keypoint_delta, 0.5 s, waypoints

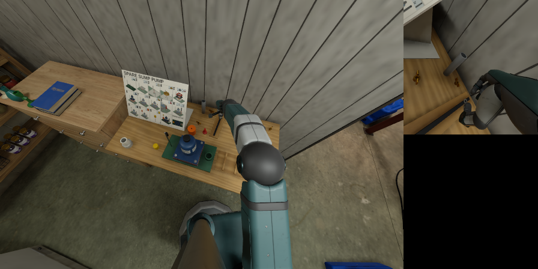R 110 684 512, 6 100 3, -10 -2 99, 14, tips 17 26 107, 18 68 108, 7 43 74. Base. Head 83 62. Camera 1635, 0 88 47, 100 0 0

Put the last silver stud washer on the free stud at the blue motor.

R533538555500500498502499507t500499500i500500500m500500500 B500500500
